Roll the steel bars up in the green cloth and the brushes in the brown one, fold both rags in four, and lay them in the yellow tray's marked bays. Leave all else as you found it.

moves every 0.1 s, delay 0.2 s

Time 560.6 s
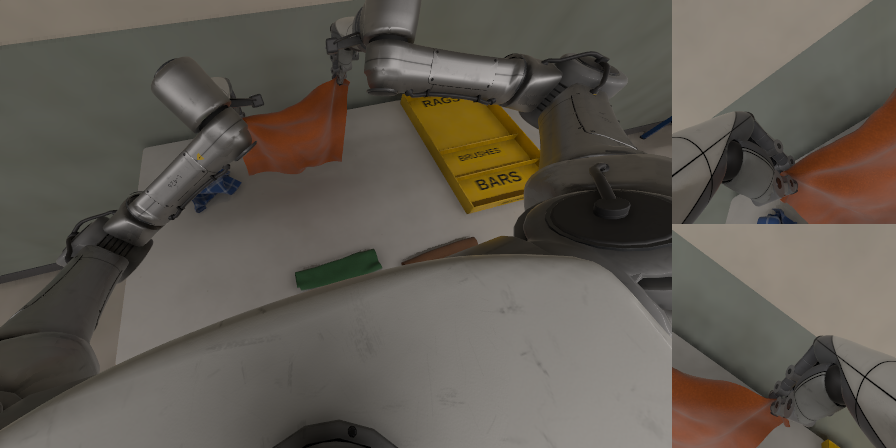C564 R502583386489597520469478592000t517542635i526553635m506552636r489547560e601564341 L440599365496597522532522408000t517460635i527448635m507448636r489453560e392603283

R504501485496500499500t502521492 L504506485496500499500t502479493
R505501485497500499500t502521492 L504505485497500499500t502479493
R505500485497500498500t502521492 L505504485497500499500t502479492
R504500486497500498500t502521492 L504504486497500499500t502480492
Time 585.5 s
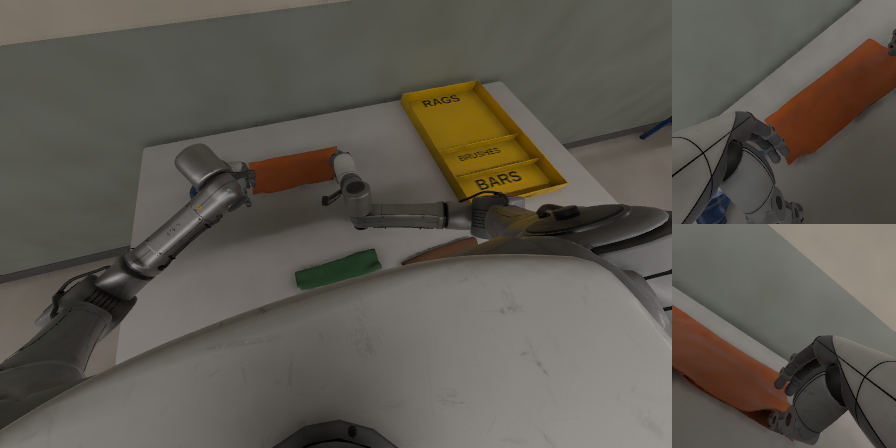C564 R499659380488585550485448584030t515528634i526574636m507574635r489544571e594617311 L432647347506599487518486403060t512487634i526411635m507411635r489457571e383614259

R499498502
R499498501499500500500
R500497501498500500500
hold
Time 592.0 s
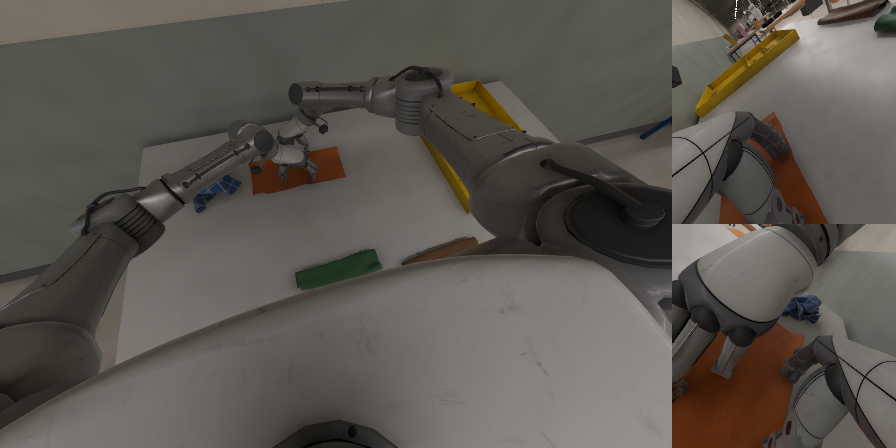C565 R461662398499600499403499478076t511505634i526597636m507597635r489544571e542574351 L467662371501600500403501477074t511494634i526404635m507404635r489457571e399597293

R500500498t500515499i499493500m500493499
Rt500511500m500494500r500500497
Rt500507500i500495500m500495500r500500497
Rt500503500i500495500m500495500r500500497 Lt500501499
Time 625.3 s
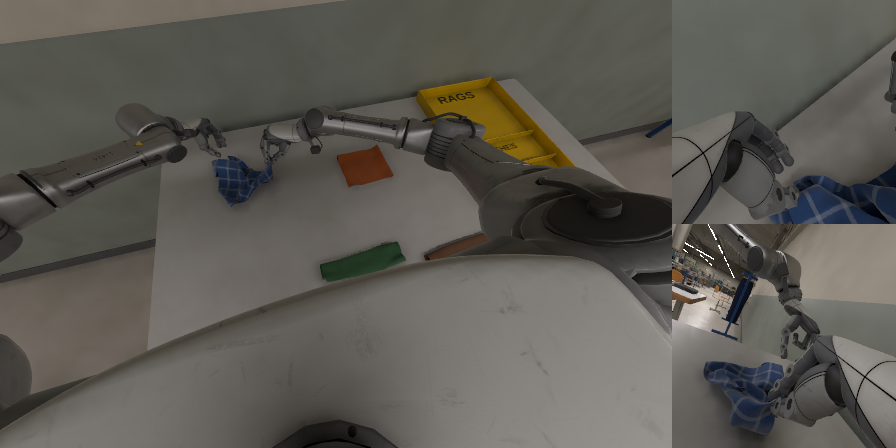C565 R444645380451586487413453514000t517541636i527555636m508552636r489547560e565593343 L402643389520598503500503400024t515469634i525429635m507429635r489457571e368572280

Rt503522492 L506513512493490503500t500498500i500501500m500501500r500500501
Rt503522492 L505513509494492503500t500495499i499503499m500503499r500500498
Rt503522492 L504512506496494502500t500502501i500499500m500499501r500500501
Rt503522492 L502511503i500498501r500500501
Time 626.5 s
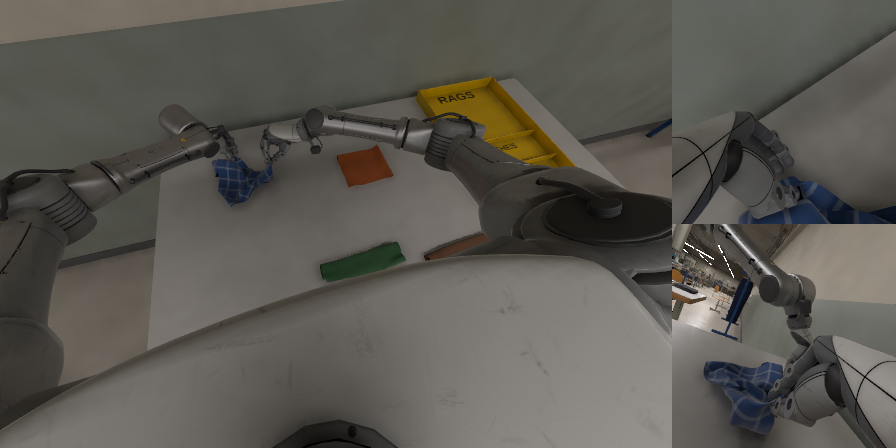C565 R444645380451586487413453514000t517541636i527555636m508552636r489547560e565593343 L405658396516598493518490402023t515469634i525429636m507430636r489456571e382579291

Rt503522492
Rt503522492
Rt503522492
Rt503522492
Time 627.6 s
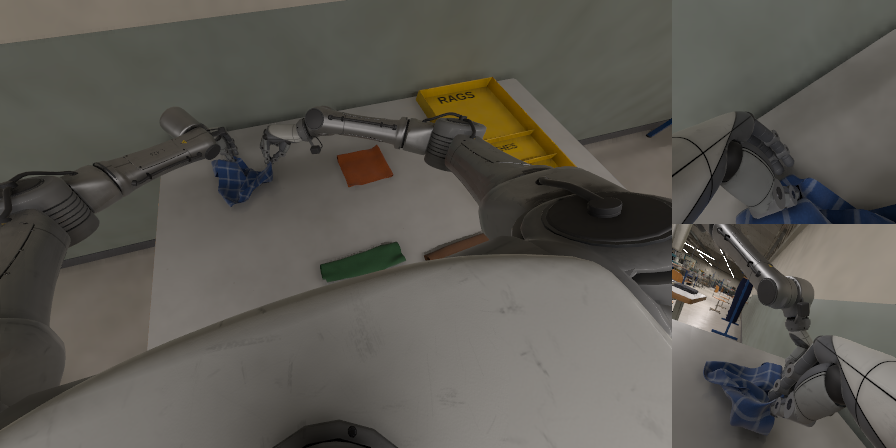C565 R444645380451586487413453514000t517541636i527555636m508552636r489547560e565593343 L405659395516599493518490402023t515469634i525429636m507430636r489456571e382580290

Rt503522492 L501499498
Rt503522492 L501499496501500500500
Rt503522492 L501498494502500500500e497499498
Rt503522492 L502497494502500501500
Rt503522492 L501497495502500501500
Rt503522492 L501499495
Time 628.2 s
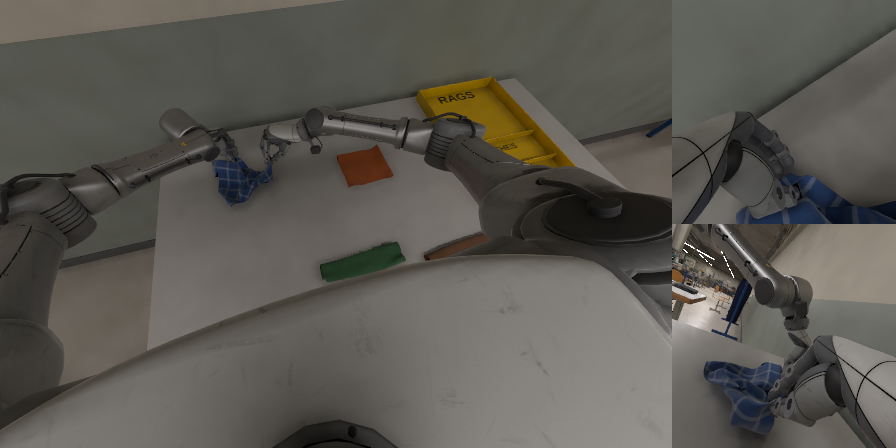C565 R444645380451586487413453514000t517541636i527555636m508552636r489547560e565593343 L405658394515599495518492402023t515469634i525429636m507430636r489456571e380579289

Rt503522492
Rt503522492
Rt503522492
Rt503522492
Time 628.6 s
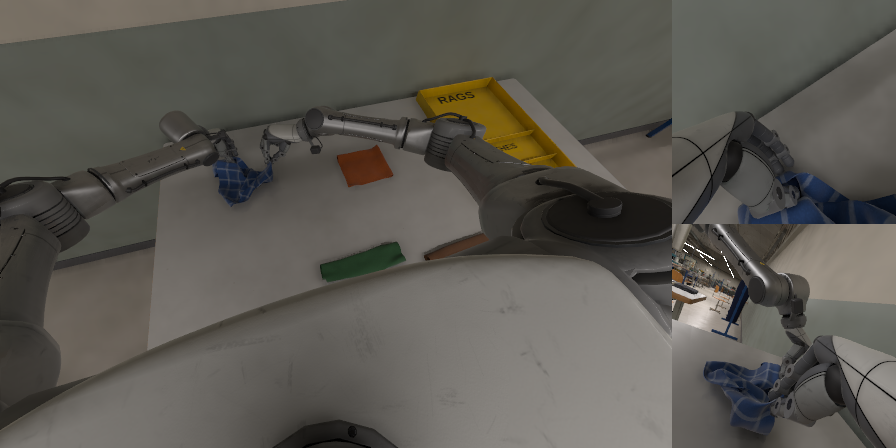C565 R444645380451586487413453514000t517541636i527555636m508552636r489547560e565593343 L405658393515599496518493402023t515469634i525429636m507430636r489456571e379580288

Rt503522492 L501499499501500500500
Rt503522492 L501500499502500500500
Rt503522492 L501501499504500501500
Rt503522492 L501501500505500501500
Rt503522492 L501500501506500501500
Rt503522492 L501499502506500501500
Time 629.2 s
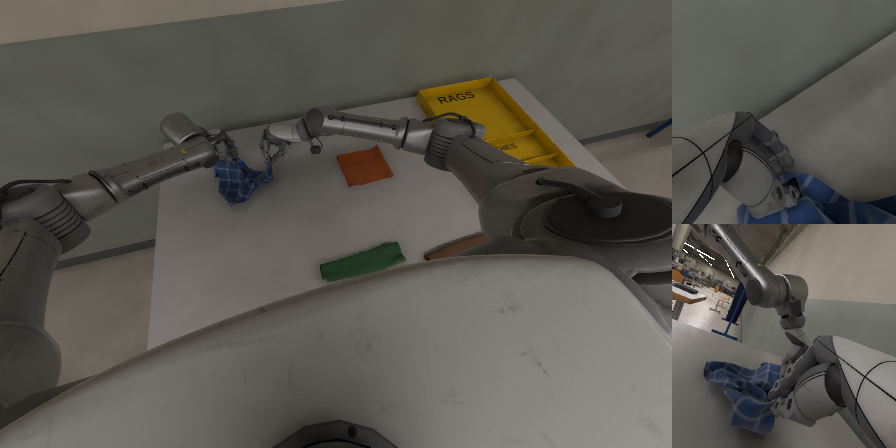C565 R444645380451586487413453514000t517541636i527555636m508552636r489547560e565593343 L405659394514599499518497402023t515469634i525429636m507430636r489456571e378582286

Rt503522492 L500499502505500501500
Rt503522492 L500498504505500501500
Rt503522492 L500498504504500500500
Rt503522492 L499497503503500500500
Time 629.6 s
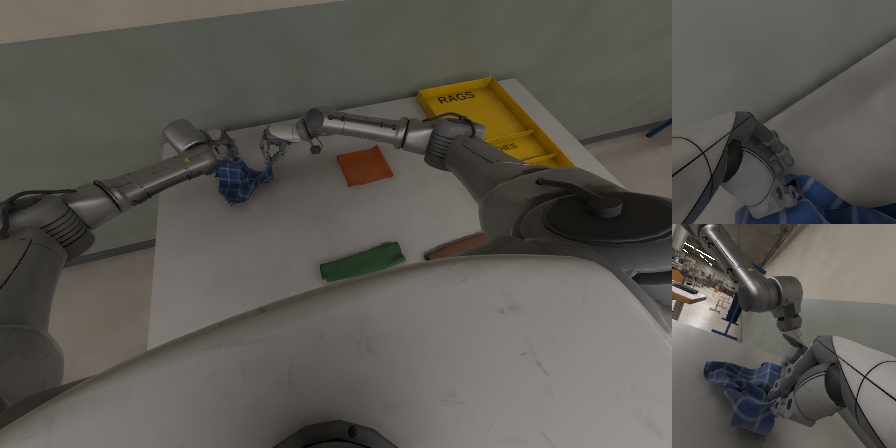C565 R444645380451586487413453514000t517541636i527555636m508552636r489547560e565593343 L405658395512599507518504402023t515469634i525429636m507430636r489456571e378585284

Rt503522492 L499496502503500501500
Rt503522492 L499496501503500501500
Rt503522492 L500497501
Rt503522492
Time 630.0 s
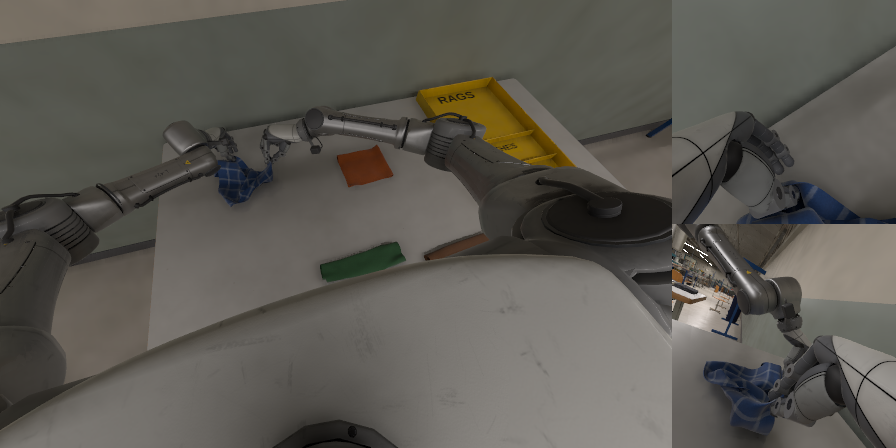C565 R444645380451586487413453514000t517541636i527555636m508552636r489547560e565593343 L405658397512599511518509402023t515469634i525429636m507430636r489456571e379587284

Rt503522492 L501498499501500500500
Rt503522492
Rt503522492
Rt503522492 Lt500498500i500503500m500502500
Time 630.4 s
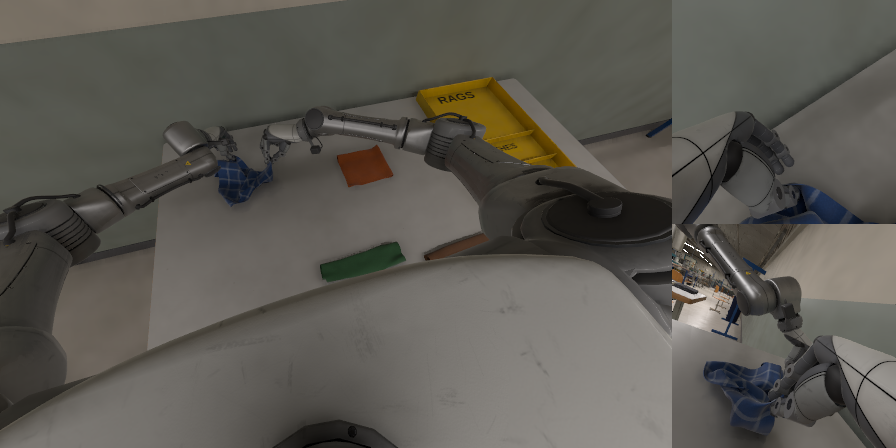C565 R444645380451586487413453514000t517541636i527555636m508552636r489547560e565593343 L404657398512598513518511402023t515469634i525429636m507430636r489456571e379587283

Rt503522492 L501500499t501495500i500507499m500506499
Rt503522492 L501501498
Rt503522492 L501501497t501496500i500506500m500505500
Rt503522492 L501501496t501496500i500504500m500504500
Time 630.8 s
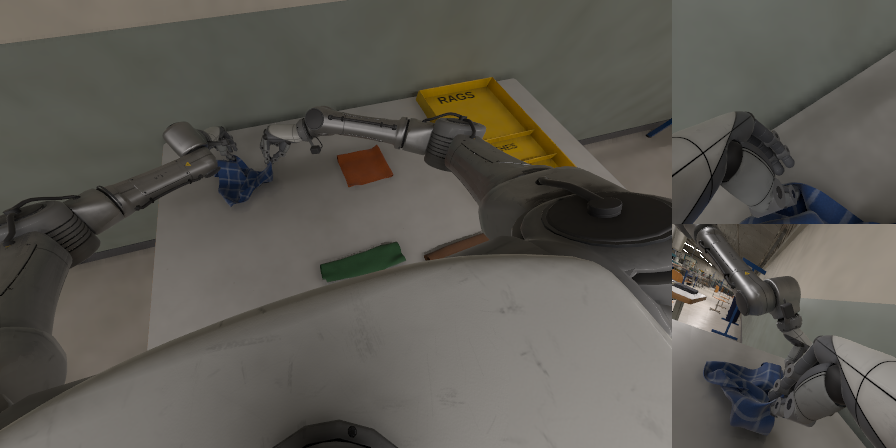C565 R444645380451586487413453514000t517541636i527555636m508552636r489547560e565593343 L404657398512598513518511402016t516466634i525433635m507433635r489456571e379587283

Rt503522492 L501500495t501496500i500504500m500504500
Rt503522492 L501500495t501496500i500505500m500505500
Rt503522492 L501499496t501496500i500505500m500504500
Rt503522492 L502499496t501496500i500505500m500505500
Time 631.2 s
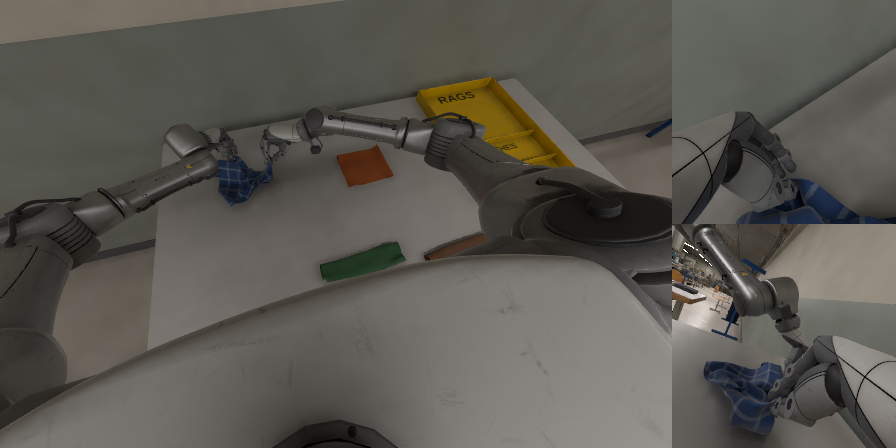C565 R444645380451586487413453514000t517541636i527555636m508552636r489547560e565593343 L404658396512598513518511402006t517461634i525439635m507439635r489456571e378588282

Rt503522492 L502499496t501496500i500506500m500505500
Rt503522492 L501499496t501496500i500505499m500505500
Rt503522492 L500499497t501495500i500506499m500505500
Rt503522492 Lt501493500m500505500
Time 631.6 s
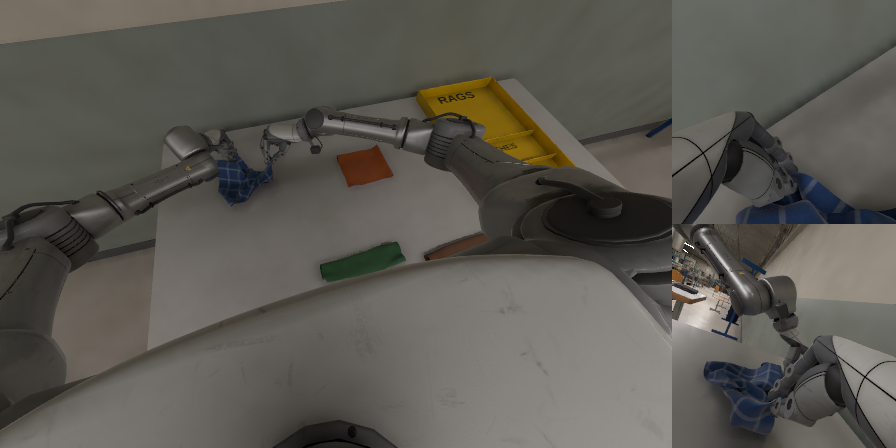C565 R444645380451586487413453514000t517541636i527555636m508552636r489547560e565593343 L405658395512598513518511402000t517459635i526444636m507444636r489456571e377588281

Rt503522492 Lt501493498i498504499m500503498
Rt503522492 Lt502485495i497508497m499508496r500500497
Rt503522492 Lt503478492i496512496m499511494
Rt503522492 Lt503477491r500500497
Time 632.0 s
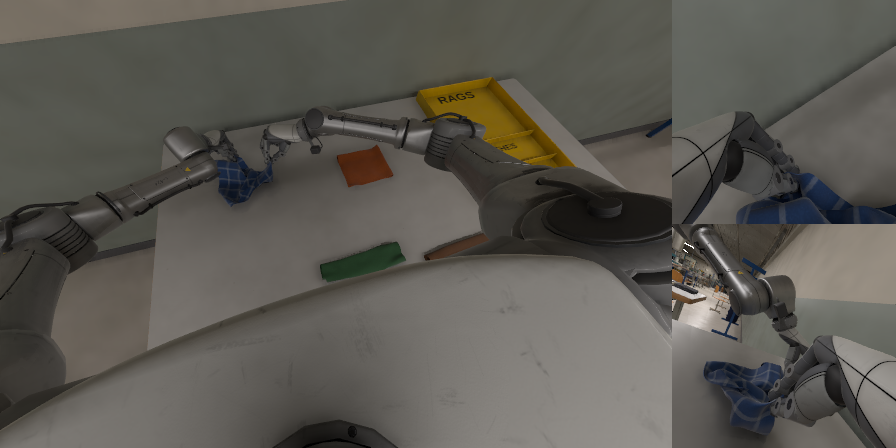C565 R444645380451586487413453514000t517541636i527555636m508552636r489547560e565593343 L405658395512598513518511402000t517458636i526445636m507445637r489456571e377588281

Rt503522492 Lt503477492m499510495r500500497
Rt503522492 Lt503477492r500500497
Rt503522492 L501497499t503478492r500500497
Rt503522492 L500495499t503477492r500500497
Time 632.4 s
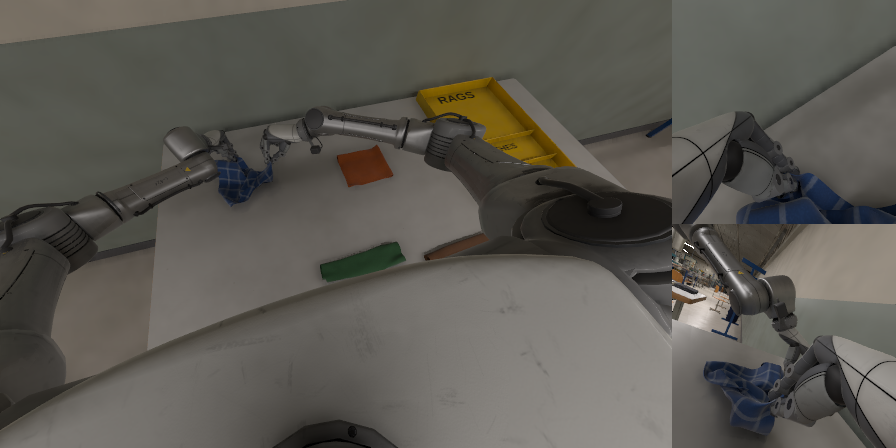C565 R444645380451586487413453514000t517541636i527555636m508552636r489547560e565593343 L405658395512598513518511402000t517458636i527447635m508447636r489456567e377588281

Rt503522492 L499491499t503477492r500499497
Rt503522492 L499488499t503477492r500499497
Rt503522492 L499486499t503477491r500499497
Rt503522492 L498486499t503477491r500499498
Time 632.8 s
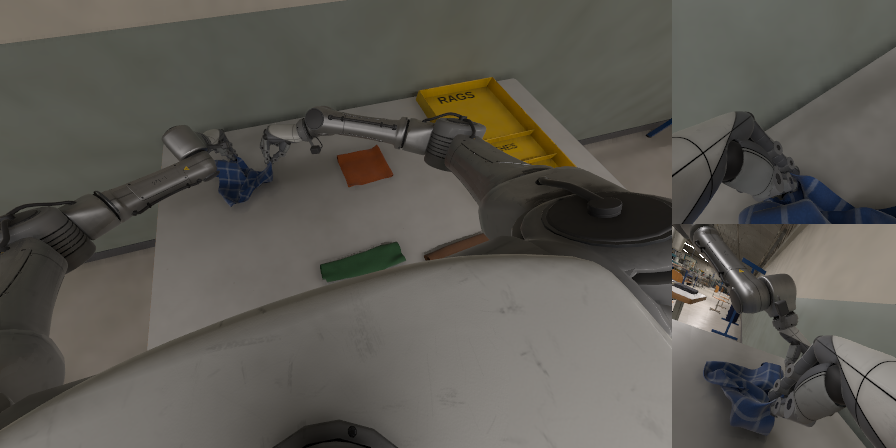C565 R444645380451586487413453514000t517541636i527555636m508552636r489547560e565593343 L404656395512598513518511402000t517458636i527447635m508447636r489456563e376587281

Rt503522492 L499488499t503477491
Rt503522492 L499491499t503477491r500498499e499492504
Rt503522492 Lt503477492
Rt503522492 Lt503477492
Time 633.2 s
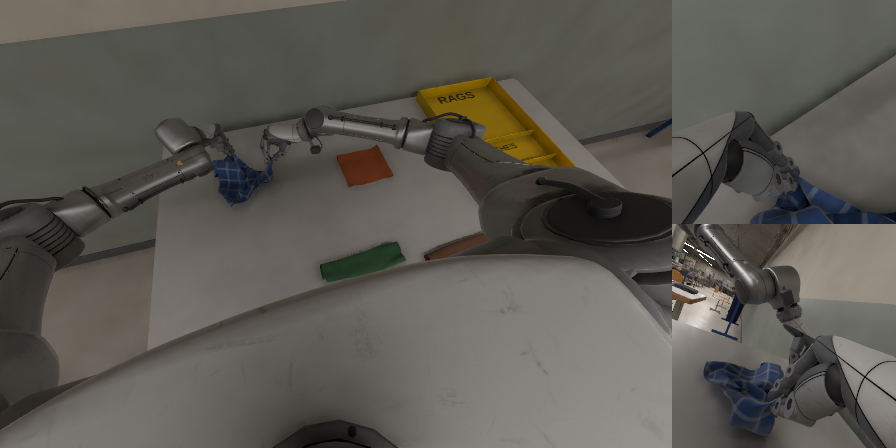C565 R444645380451586487413453514000t517541636i527555636m508552636r489547560e565593343 L404651395512598513518511402000t517458636i527447635m508447636r489455561e374584281

Rt503522492 L501499499t503477492
Rt503522492 Lt503477491
Rt503522492 Lt503477491
Rt503522492 L501498499t503477491
R501497500t503522492 L501496499t503477491
R502495501501499501500t503522492 L500494498t503477491
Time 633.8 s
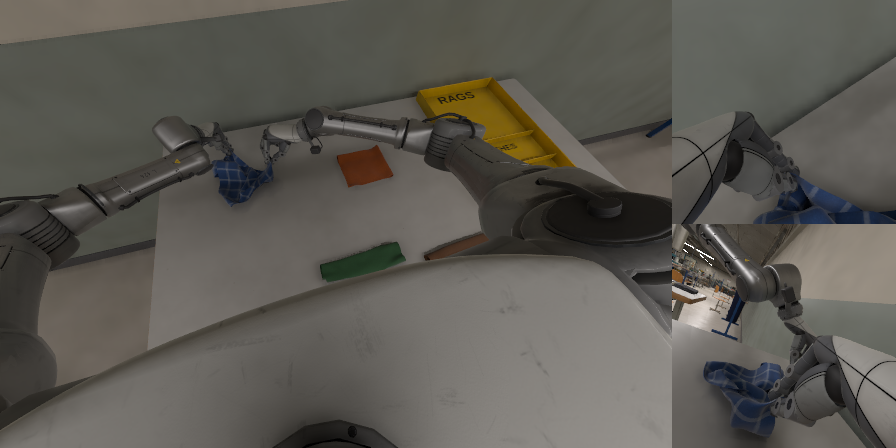C565 R444645380451586487413453514000t517541636i527555636m508552636r489547560e565593343 L403651395512598513518511402000t517458636i527447635m508447636r489453560e374583281

R504492502t503522492 L500491498500499500500t503477492
R505490502501499502500t503522492 L500488497t503477492
R506487504501498502500t503522492 L500483497501499500500t503477492
R507486505501497503500t503522492 L500481496t503477491
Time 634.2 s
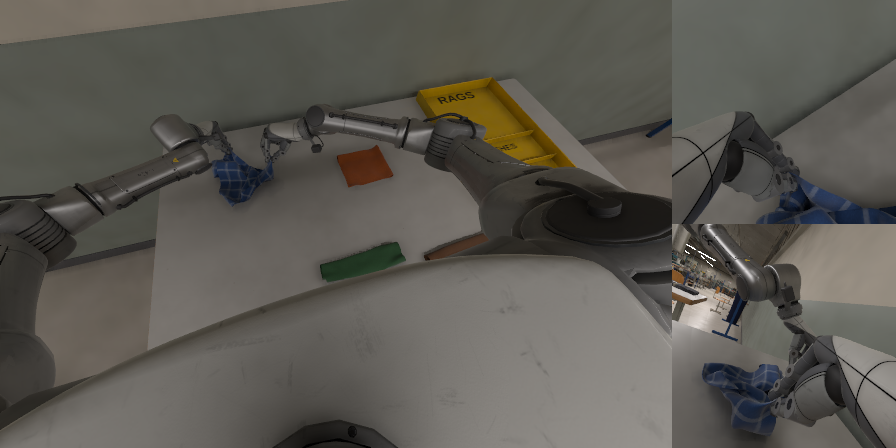C565 R445643381451586487413452513000t517541636i527555636m508552636r489547560e566593343 L403648395512598513519511402000t517458636i527447635m508447636r489453560e373582280

R507483507502497503500t503522492 L499478496t503477491
R508482508502498503500t503522492 L500476496501499500500t503477491
R508480509502497504500t503522492e500496503 L499474495t503477491
R509479508502497504500t503522492e500496503 L500474495501499501500t503477492e493485500
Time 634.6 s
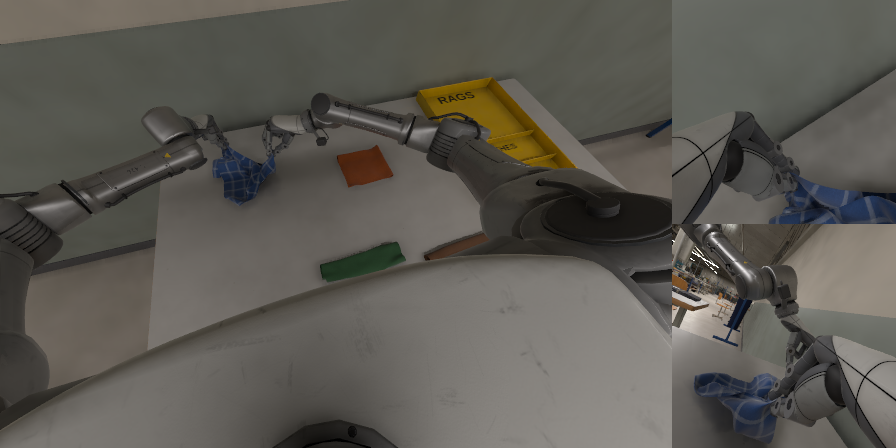C565 R448637384448584487415448508000t517541636i527555636m508552636r489547560e568593342 L403640394512598514520512403000t517458636i527447635m508447636r489453560e370578279

R508477508502497504500t503522492 L499473495t503477492
R507477508502497504500t503522492 L500473495501499500500t503477492
R506477507502497504500t503522492 L500472494t503477491
R505475507502497504500t503522492 L501472493501499500500t503477491
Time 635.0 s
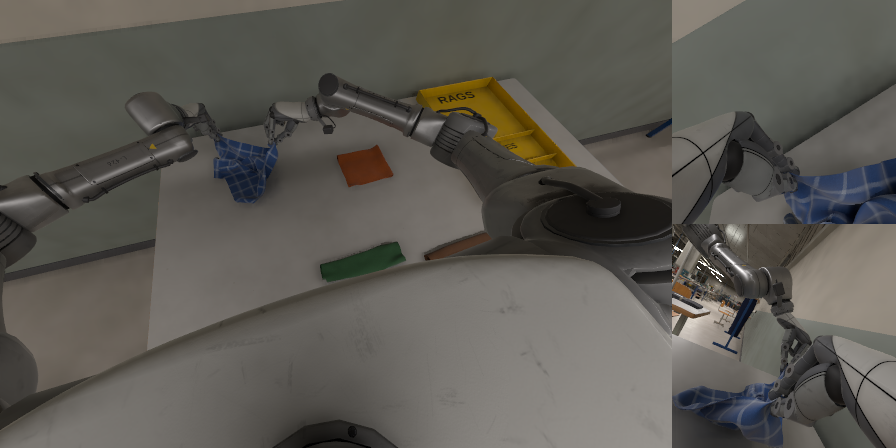C565 R451629388444582487418443503000t517541635i527555636m508552636r489547560e569591343 L402629392510598516521514403000t517458636i527447635m508447636r489453560e366572277

R505473507502497504500t503522492 L500471492t503477491
R504472507502497504500t503522492 L500471492500499500500t503477491
R504472507501497505500t503522492e494491505 L500470493501498500500t503477492
R504472507501497505500t503522492 L501471492t503477492
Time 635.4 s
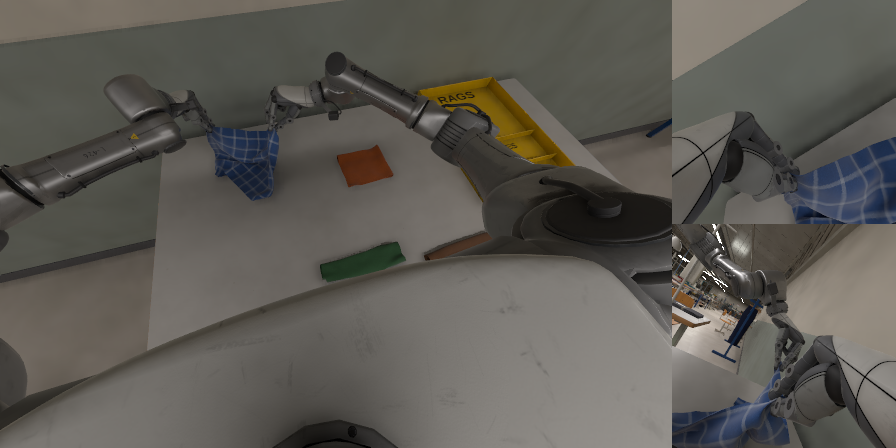C565 R453618391439579488421439498000t517541636i527555636m508552636r489547560e569589344 L402618389510598518523515404000t517458636i527448635m508447636r489453560e363566275

R504471507502497504500t503522492 L501471492t503477492
R503471506502497504500t503522492 L501471492500499500500t503477491e496482500
R503471506501498504500t503522492 L501470493500498501500t503477491e496481499
R503471505501498504500t503522492 L501471493t503477491e497484499
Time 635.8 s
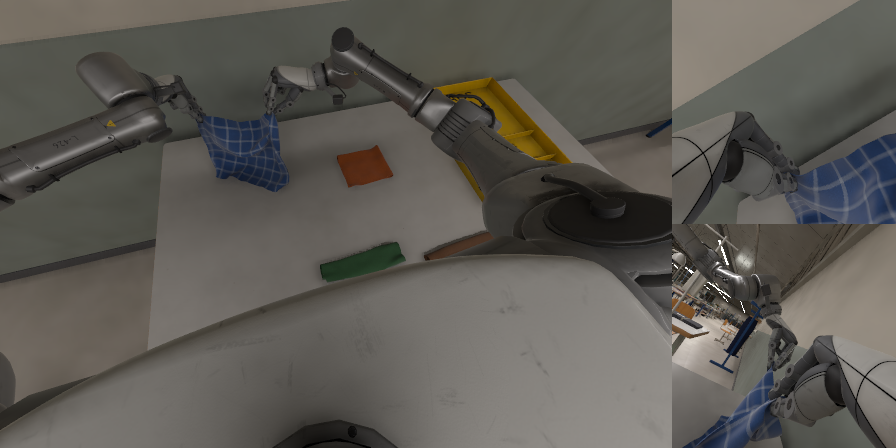C565 R454607394435575487425434493000t517541635i527555636m508552636r489547560e568585346 L402606387510598519525516404000t517458636i527447635m508447636r489453560e360560273

R502472504501498503500t503522492 L501472493500499500500t503477492e498485500
R502474503501498503500t503522492 L501473494501499500500t503477492e498487499
R501474502501499502500t503522492 L501474495501498500500t503477492e499488500
R501475502501499501500t503522492 L500475495t503477491e500488502
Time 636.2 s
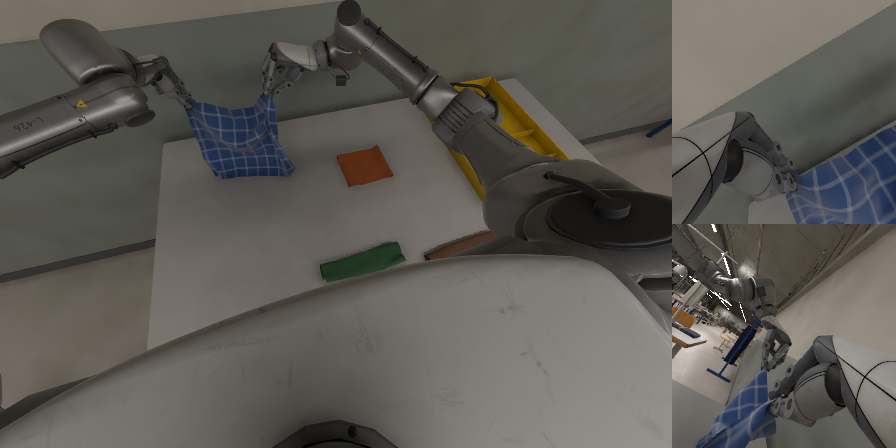C565 R454595397432572486429430490000t517541635i527555636m508552636r489547560e567581348 L402594384509598520527517405000t517458636i527448635m508447636r489453560e358553272

R501475501t503522492 L501475496t503477491e501486504
R501476500501500501500t503522492 L501476497499499500500t503477491
R501476500501500501500t503522492 L501476497500498500500t503477492
R501478500t503522492 L501477496t503477492
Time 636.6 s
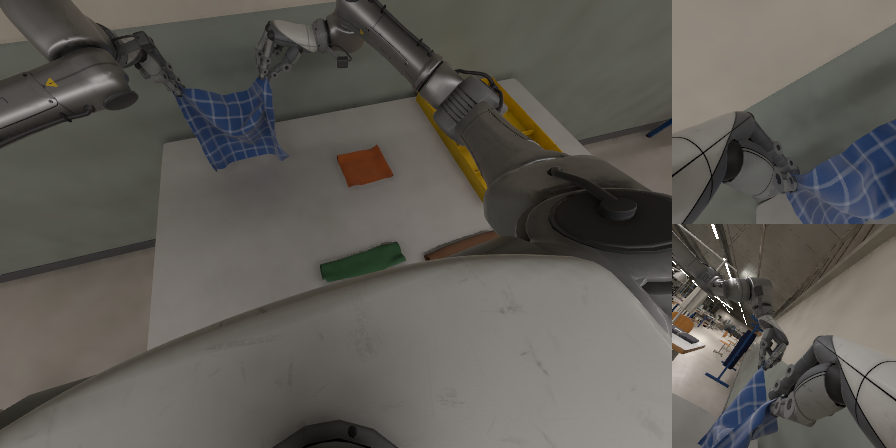C565 R454585398431571486430429488000t517541635i527555636m508552636r489547560e567577350 L402584383508597521528518406000t517458636i527448635m508447636r489453560e358547272

R501478500501500500500t503522492 L501478496500499500500t503477492
R501480499501500500500t503522492 L501480497t503477491
R501483499t503522492 L501483497500499500500t503477491
R501486500t503522492 L501485498t503477491
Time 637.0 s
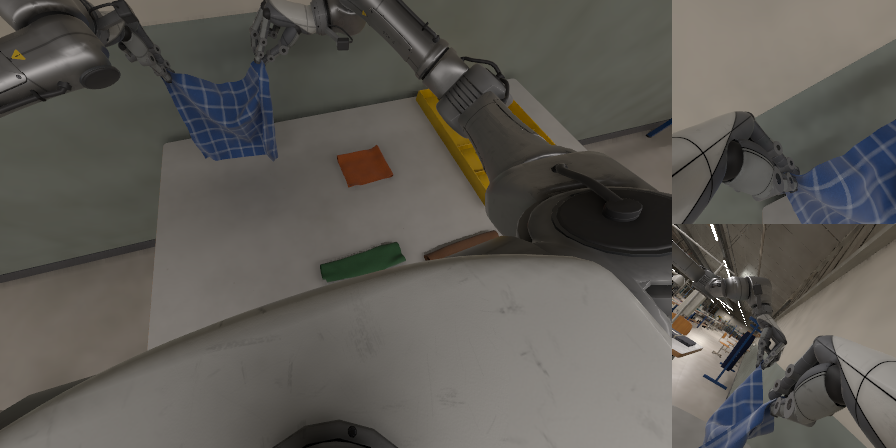C565 R455576399431571487430429488000t517541635i527555636m508552636r489547560e568573351 L402575382508597521530518406000t517458636i527447635m508447636r489453560e358543272

R501489500t503522492 L501489498500499501500t503477492
R500491499t503522492 L500492498t503477492
Rt503522492e497495502 L500495498t503477492
R501497498t503522492 Lt503477491
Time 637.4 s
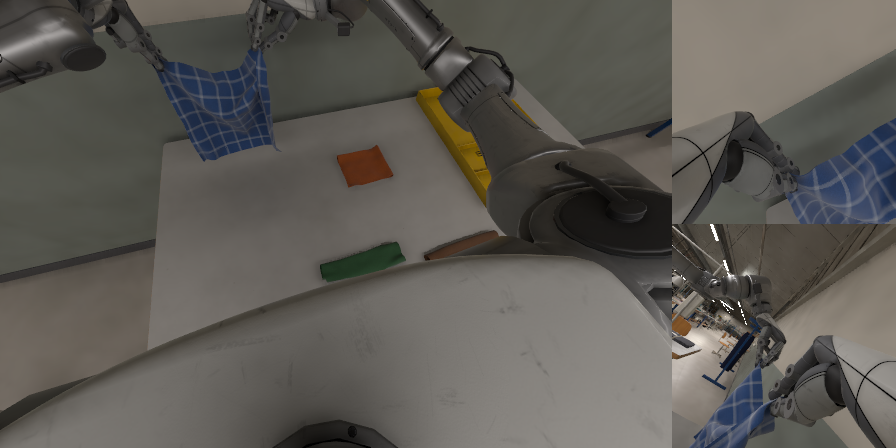C565 R455571399431571487430429487000t517541635i527555636m508552636r489547560e567570352 L402570381507597521531518407000t517458636i527448635m508448636r489453560e358540272

Rt503522492 L501498499t503477491
Rt503522492 Lt503477491
Rt503522492 Lt503477492
Rt503522492 Lt503477492
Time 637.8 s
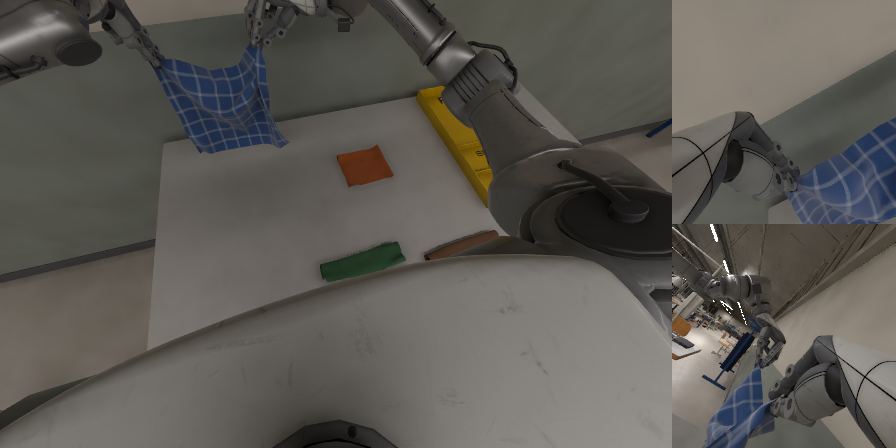C565 R455570399431571487430429487000t517541635i527555636m508552636r489547560e568569352 L402569381507598521531518407000t517458636i527448635m508448636r489453560e358540272

Rt503522492 Lt503477492
Rt503522492 Lt503477491
Rt503522492 Lt503477491
Rt503522492 Lt503477491
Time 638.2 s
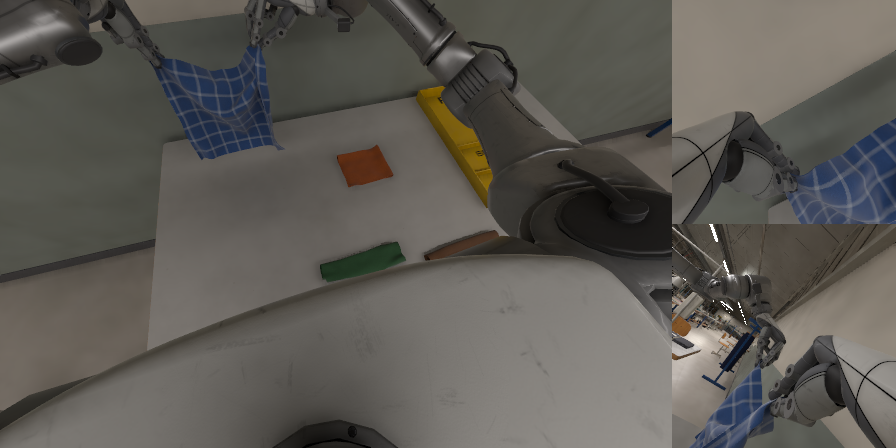C565 R455570399430571487430429487000t517541635i527555636m508552636r489547560e568569352 L402569381507598521531518407000t517458636i527448635m508447636r489453560e358540272

Rt503522492 Lt503477492
Rt503522492 Lt503477492
Rt503522492 Lt503477492
Rt503522492 Lt503477491
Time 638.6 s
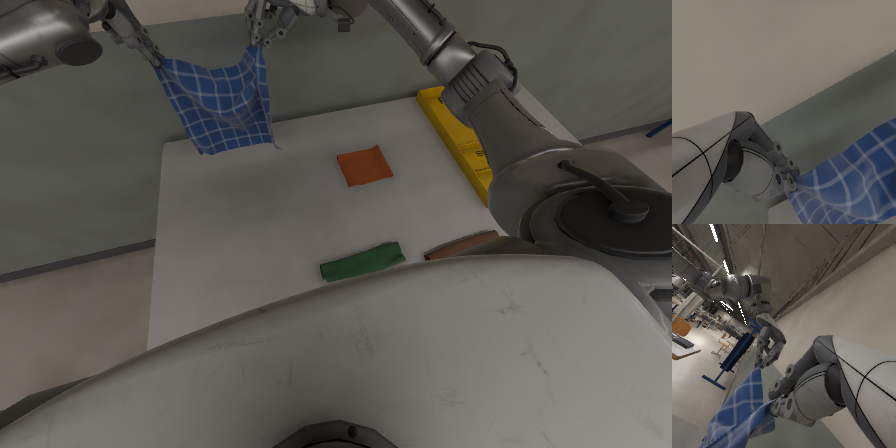C565 R455570399430571487430429487000t517541635i527555636m508552636r489547560e568569352 L402569381507598521531518407000t517458636i527448635m508448636r489453560e358540272

Rt503522492 Lt503477491
Rt503522492 Lt503477491
Rt503522492 Lt503477492
Rt503522492 Lt503477492
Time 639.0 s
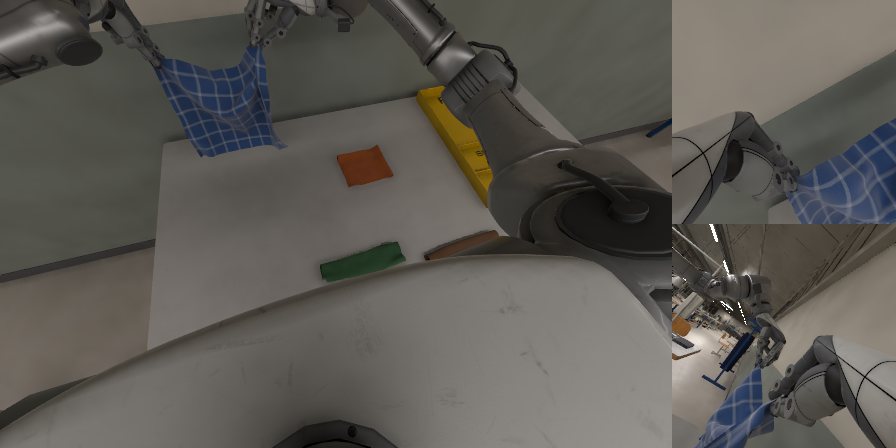C565 R455570399430571487430429487000t517541635i527555636m508552636r489547560e568569352 L402569381507598521531518407000t517458636i527448635m508448636r489453560e358540272

Rt503522492 Lt503477492
Rt503522492 Lt503477491
Rt503522492 Lt503477491
Rt503522492 Lt503477491
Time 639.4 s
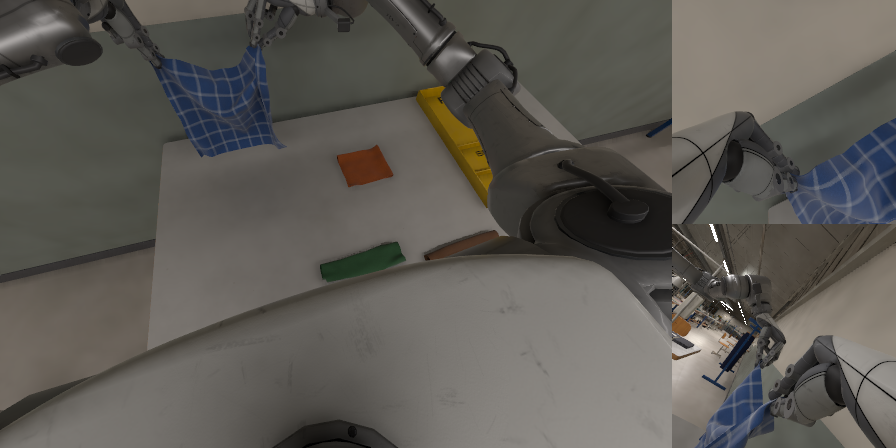C565 R455570399430571487430429487000t517541635i527555636m508552636r489547560e568569352 L402569381507598521531518407000t517458636i527448635m508447636r489453560e358540272

Rt503522492 Lt503477492
Rt503522492 Lt503477492
Rt503522492 Lt503477492
Rt503522492 Lt503477491
